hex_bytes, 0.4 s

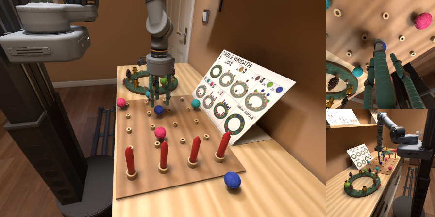R -8 357 581, 0 100 0, 23 0 -97, 60. Base. Camera 457, 2 56 83, 100 -3 0

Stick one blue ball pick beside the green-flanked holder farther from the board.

7FB8009AA80080080087D800800800
